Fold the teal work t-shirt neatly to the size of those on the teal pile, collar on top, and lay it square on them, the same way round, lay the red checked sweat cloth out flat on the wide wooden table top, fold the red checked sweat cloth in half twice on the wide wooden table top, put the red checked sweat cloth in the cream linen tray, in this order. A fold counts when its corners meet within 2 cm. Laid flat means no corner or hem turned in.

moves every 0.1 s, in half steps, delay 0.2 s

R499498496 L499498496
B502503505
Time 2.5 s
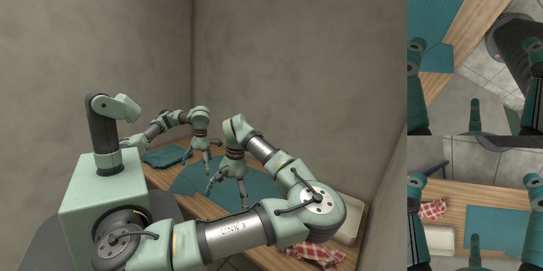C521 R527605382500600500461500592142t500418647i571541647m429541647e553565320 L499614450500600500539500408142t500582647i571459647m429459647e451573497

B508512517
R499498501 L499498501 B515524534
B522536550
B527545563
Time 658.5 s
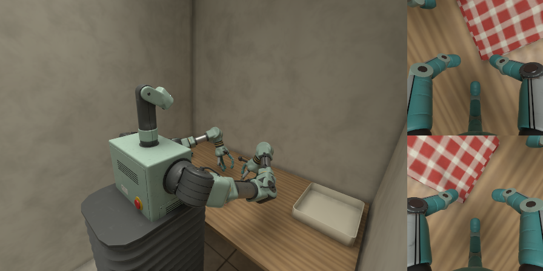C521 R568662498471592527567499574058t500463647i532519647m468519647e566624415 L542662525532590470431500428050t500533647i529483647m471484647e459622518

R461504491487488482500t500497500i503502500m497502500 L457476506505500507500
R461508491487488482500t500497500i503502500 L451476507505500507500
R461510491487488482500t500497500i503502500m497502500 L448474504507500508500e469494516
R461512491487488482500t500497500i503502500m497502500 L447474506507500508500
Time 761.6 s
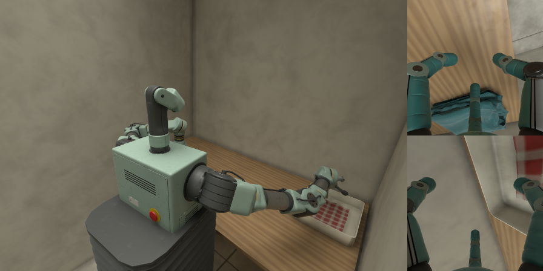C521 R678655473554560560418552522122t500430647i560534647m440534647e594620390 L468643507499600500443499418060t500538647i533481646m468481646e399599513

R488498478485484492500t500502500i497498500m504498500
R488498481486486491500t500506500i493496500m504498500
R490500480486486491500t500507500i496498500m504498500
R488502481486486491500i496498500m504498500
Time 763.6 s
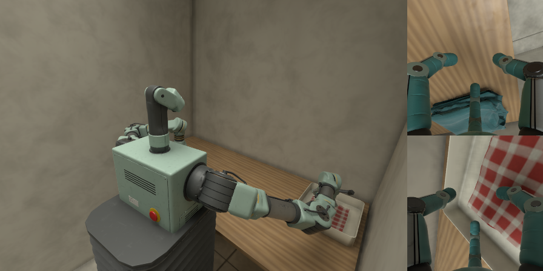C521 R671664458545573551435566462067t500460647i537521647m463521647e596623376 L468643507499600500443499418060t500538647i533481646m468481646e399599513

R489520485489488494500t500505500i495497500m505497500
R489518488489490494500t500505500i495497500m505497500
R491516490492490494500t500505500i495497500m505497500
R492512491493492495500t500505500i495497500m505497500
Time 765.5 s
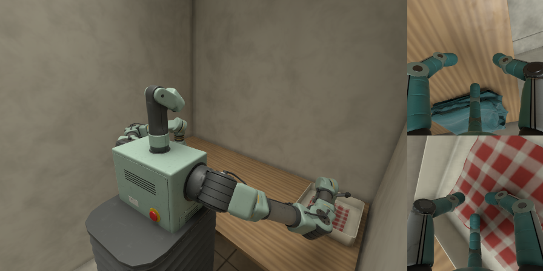C521 R668672455545577546447564445036t500474647i522513647m478513647e596625373 L468643507499600500443499418060t500538647i533481646m468481646e399599513

R497512500
R496512498
R496508498
R499504496
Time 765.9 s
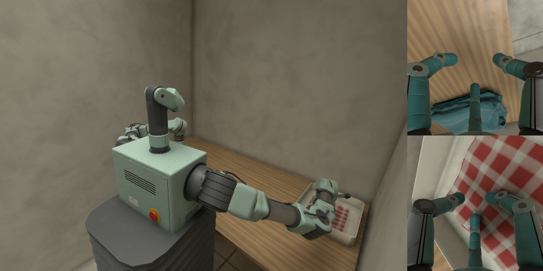C521 R668674454544577546447564445036t500474647i522513647m478513647e595625373 L468643507499600500443500418060t500538647i533481646m468481646e399599513

R499500493
R499498490
R501496486m500501500
R501496483i500501500
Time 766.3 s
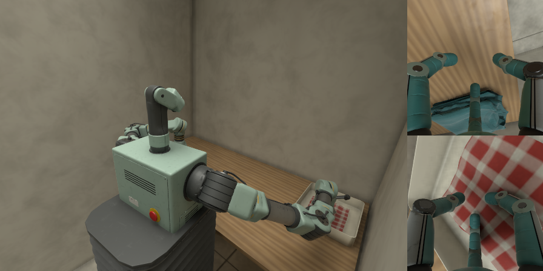C521 R668676454544577546447564445035t500474647i522512647m478512647e595626373 L468643506499600500443500418060t500538647i533481646m468481646e399599513

R502496482
R502498482
R501498483m500501500
R501498483
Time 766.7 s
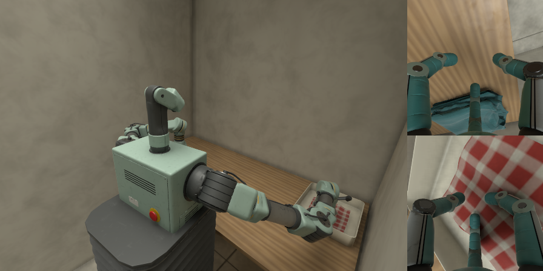C521 R668676452545577546447564445035t500474647i522513647m478513647e595626371 L468643507499600500443500418060t500538647i533481646m468481646e399599513

R501496483
R502496482i501501500
R502496482
R501498486m500502500
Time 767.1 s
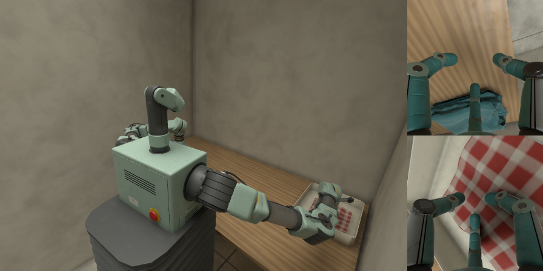C521 R669676449545577546447564445035t500474647i522513646m478513646e596626369 L468643507499600500443500418060t500538647i533481646m468481646e399599513

R499498490
hold
hold
Ri501501501
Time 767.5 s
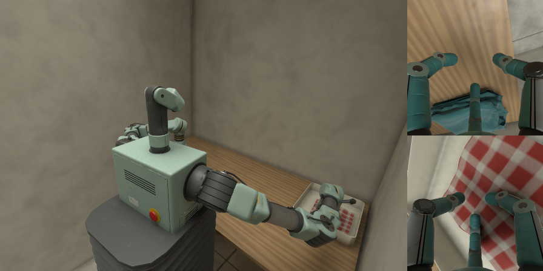C521 R669676447545577546447564445036t500474647i522513646m478513646e596626367 L468643506499600500443500418060t500538647i533481646m468481646e399599513

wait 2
R499494499
R499490499m499501501
R499482501501500501500i502501500
R498478504501502501500
R498472507i500500499m501499500
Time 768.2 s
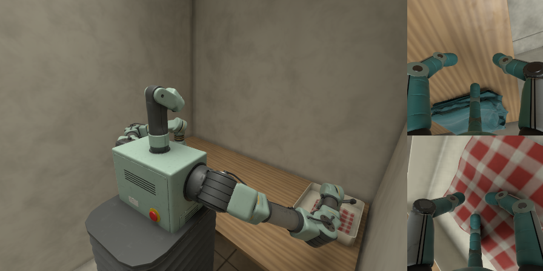C521 R669675447544577546447564445037t500474647i522513647m477514647e596626367 L468643506499600500443499418060t500538647i533481646m468481646e399599513

R500472511501504501500i499499500
R499474517
R499478523501502501500
R497484527503502500500
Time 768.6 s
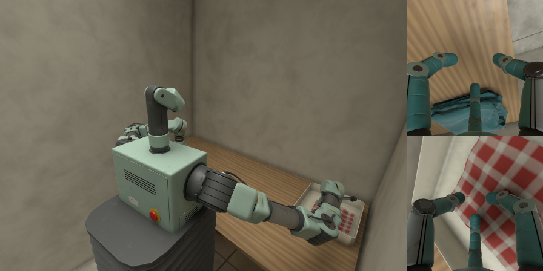C521 R669671448544577546445564446037t500474647i523513647m477513647e597624367 L468643506499600500443500418060t500538647i533481646m468481646e399599513

R497486532504502502500
R497492532503504503500
R498492537
R497494538501504501500
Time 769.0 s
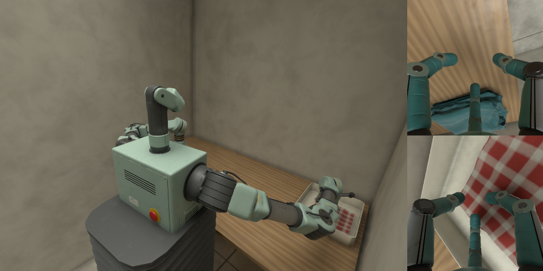C521 R670669453544576547444564448036t500474647i523513647m478513647e597623371 L468643507499600500443500418060t500538647i533481646m468481646e399599513

R495494539
R494496538501504501500
R494500535
R496502531501504501500
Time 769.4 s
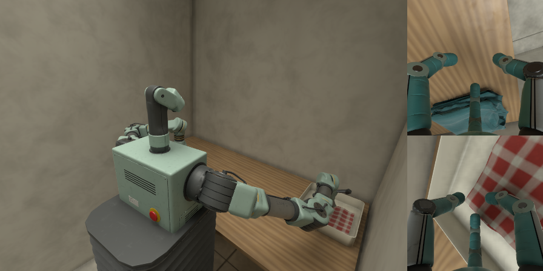C521 R670669460544577547442564449036t500474647i523513647m478513647e596622379 L468643507499600500443499418060t500538647i533481646m468481646e399599513

R496508528
R498512521503502500500
R499518514503502500500
R500518506
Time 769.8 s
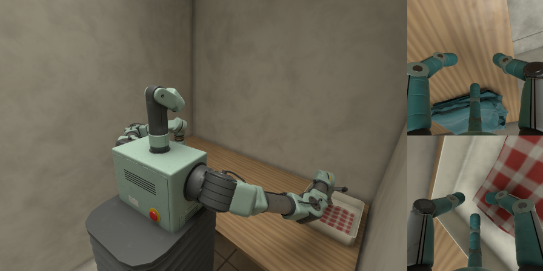C521 R670670465544577546441564451036t500474647i523513647m478513647e595621386 L468643507499600500443500418060t500538647i533481646m468481646e399599513

R500516503501504501500
R499514499501502501500
R500510497
hold
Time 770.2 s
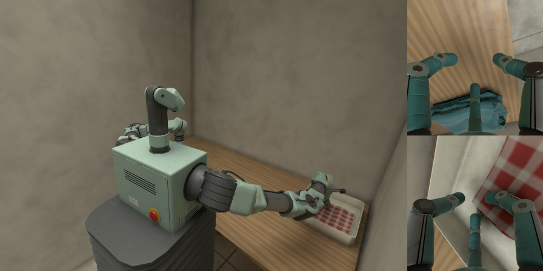C521 R670674467544577547440564452036t500474647i523513647m478513647e593622390 L468643507499600500443500418060t500538647i533481646m468481646e399599513

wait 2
Ri500501500
hold
R497498497
Ri501501500
R499498499
hold
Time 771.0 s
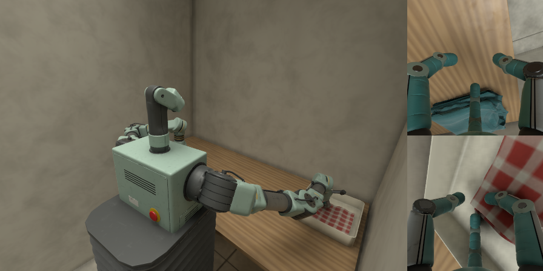C521 R671675467544577547440564453035t500474647i522512646m478513647e593622391 L468643507499600500443500418060t500538647i533481646m468481646e399599513

hold
hold
R496498496500502500500t500501499m501499499
R497498494501502501500t500505499i496498499m506497498
R498500491t500504500i498499501m503498500
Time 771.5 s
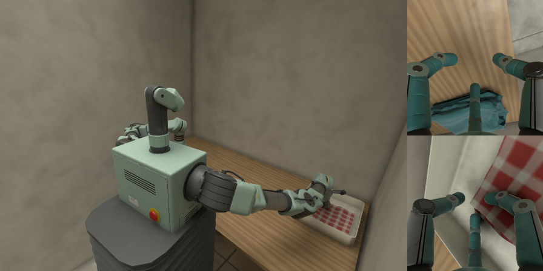C521 R671675467544577547439564453036t500474647i522513646m478513647e593622392 L468643507500600500443500418060t500538647i533481646m468481646e399599513

R498500491501502501500t500502499i498499499m503498499
R498498491501502501500t500505499i493497498m506496498
R499498493t500504501i497499501m503498501
R499498493501502501500t500503501
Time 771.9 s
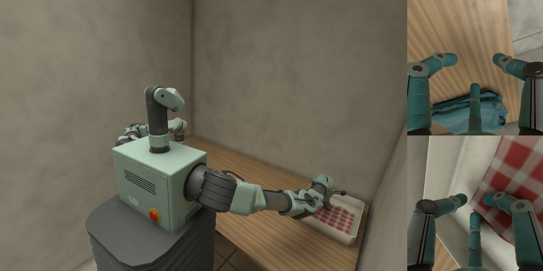C521 R671676466544577547439564454028t500478646i519510646m481511646e593622391 L468643507499600500443499418060t500538647i533481646m468481646e399599513

R499498493t500499500i501501501m499501501
Rt500505498i495497498m506497497
Rt500501500i500500501m501500500
Rm499501501
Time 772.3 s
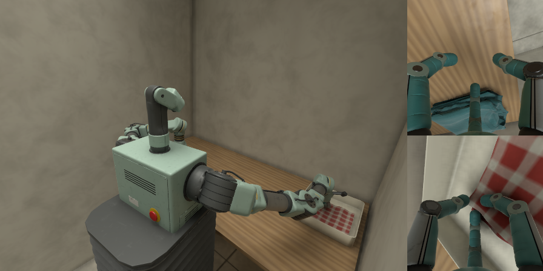C521 R671676466544577547437563455021t500481646i516509646m484509647e593622391 L468643507500600500443500418060t500538647i533481646m468481646e399599513

Rt500500501i499500500m502499500
Rt500505498i494497497m507496497
Rt500499500i501501500m499501500
Ri503503502
hold
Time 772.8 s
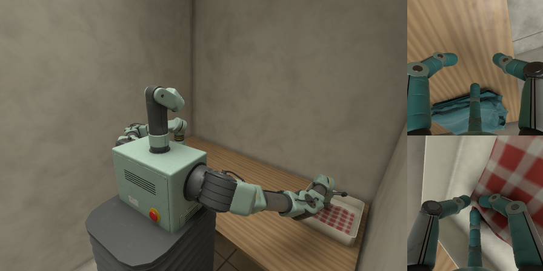C521 R671676465544577546437563455014t500484646i513507645m487507646e593622391 L468643507500600500443500418060t500538647i533481646m468481646e399599513

hold
Ri503502501
hold
Rt500501500i499500500m502499500
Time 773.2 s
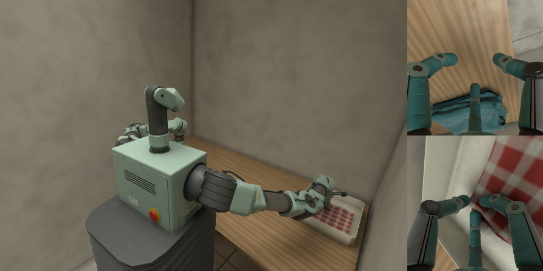C521 R671676465544577547437563455019t500482646i515508646m484509646e593622391 L468643507500600500443500418060t500538647i533481646m468481646e399599513

R497498494501502501500t500504498i494497497m506497497
R499498493503504503500t500502500i500500501m501499500
R499498493t500502499i497499499m503498499
R499498493504504502500t500504498i494497497m506497497
R499498493503504500500t500507497i491495495m509495495
R498498491503504503500
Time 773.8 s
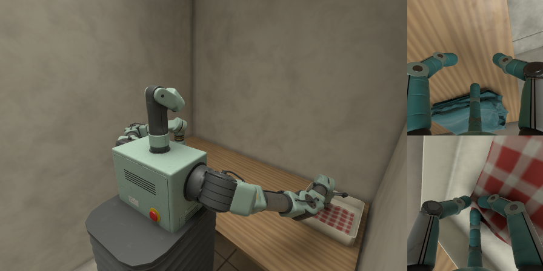C521 R672676465544577547436563456013t500485646i512506645m487507646e593622390 L468643507499600500443499418060t500538647i533481646m468481646e399599513

R498498491503504503500
R498498491503504503500
Rm505499498
hold
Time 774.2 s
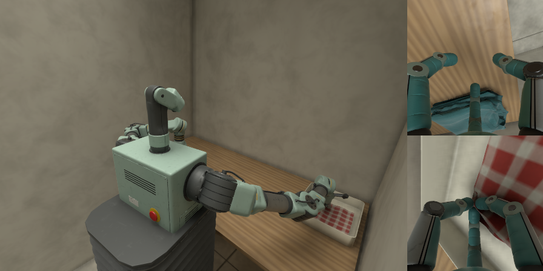C521 R672676464544577547434563459004t500489644i509504643m492503643e593623389 L468643507499600500443500418060t500538647i533481646m468481646e399599513

R497496497
hold
hold
Rt500504498
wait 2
R497492497
R497488497
R497480497
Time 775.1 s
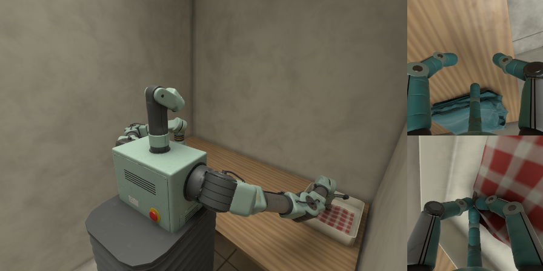C521 R672677463544576547433563460004t500489644i509505643m492503643e593623389 L468643507499600500443499418060t500538647i533481646m468481646e399599513

R494476497
R493474498
R493474498m505499498
R493476498t500503499
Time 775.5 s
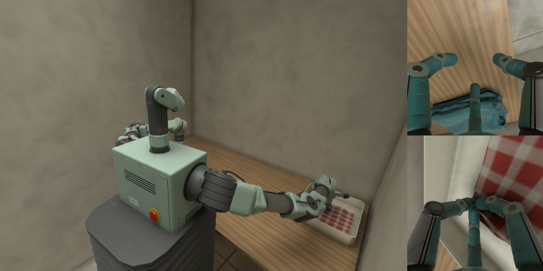C521 R672675463544577547433563460003t500489644i509505643m492503643e594622388 L468643507499600500443499418060t500538647i533481646m468481646e399599513

R493474498
R492474500t500504499
R492476497i493497497
R492480500i493496497m505499498
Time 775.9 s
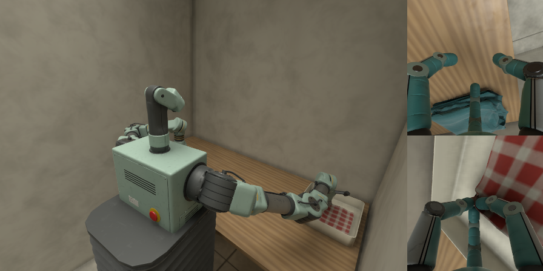C521 R671671463544576547434563460003t500489644i509505644m493502643e594622386 L468643507499600500443499418060t500538647i533481646m468481646e399599513

R493484498t500504498
Ri492496497
Rm506499498
hold
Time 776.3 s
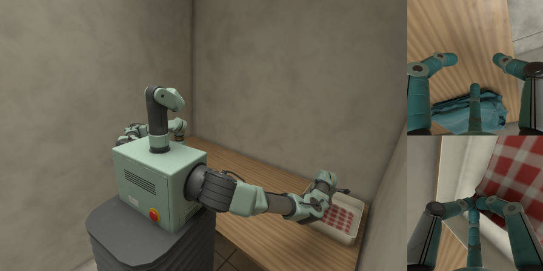C521 R670668464544577547434563460003t500490645i509505644m493502643e595621385 L468643506499600500443500418060t500538647i533481646m468481646e399599513

Rt500505498i492495496
hold
Rm506499497
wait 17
R493496498
R492496500
R492496500
R490496501
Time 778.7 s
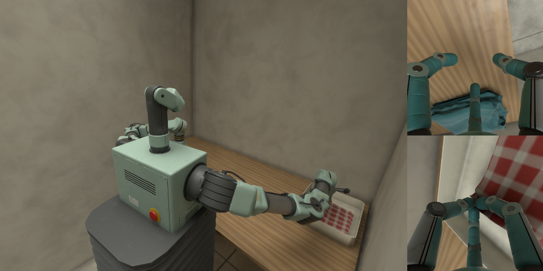C521 R670668464544576547433563460002t500490645i509505645m493502644e595621385 L468643507499600500443499418060t500538647i533481646m468481646e399599513

R490496501
R490496501
hold
hold
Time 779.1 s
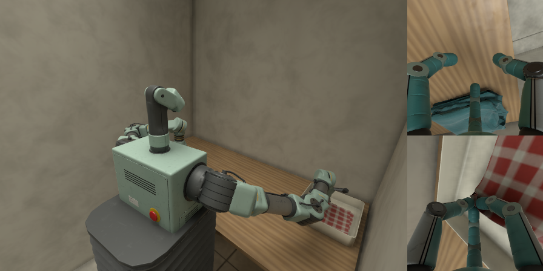C521 R669668464544577547433563460002t500490645i509505645m493502644e595622384 L468643507499600500443499418060t500538647i533481646m468481646e399599513

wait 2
R497500497
R496504498
R496512498
R494516500
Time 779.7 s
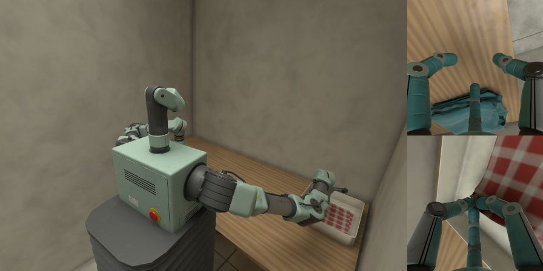C521 R669668464544577547433563460002t500490645i509505645m493502644e595622384 L468643507499600500443499418060t500538647i533481646m468481646e399599513

R494520500
R494520500
R496520501
R496518501
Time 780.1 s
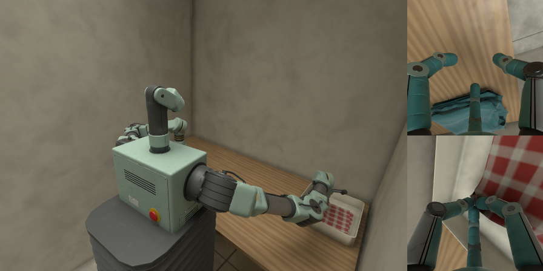C521 R668671464544576547434563460002t500490645i509505645m493502644e594623384 L468643507499600500443500418060t500538647i533481646m468481646e399599513

R494516503
R496516501
R496512501
R496508501
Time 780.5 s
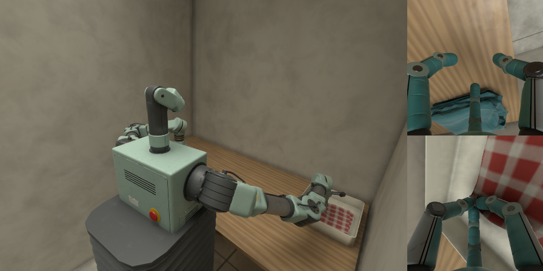C521 R668674465544577547433563460002t500490645i509505645m493502644e593624386 L468643507499600500443499418060t500538647i533481646m468481646e399599513

R497504497
R500502494
R502500490
R505498487
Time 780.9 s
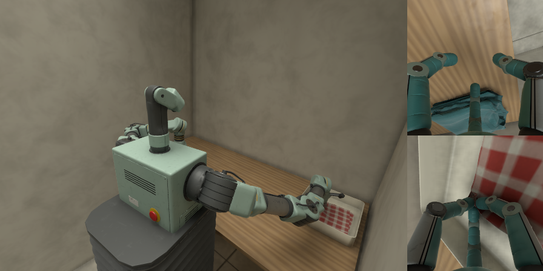C521 R668676465544576547434563460002t500490645i509505645m493502644e593625387 L468643507500600500443500418060t500538647i533481646m468481646e399599513

R506498486i491495496m507499497
R506498486
R505498487t500506497
R503498489
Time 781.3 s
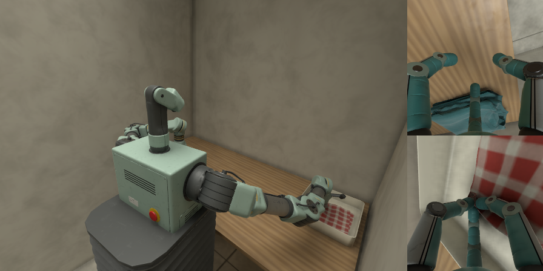C521 R669677464544576547434563460002t500490645i509505645m493502644e593625386 L467643507500600500443500418060t500538647i533481646m468481646e399599513

Ri491495495
hold
hold
hold
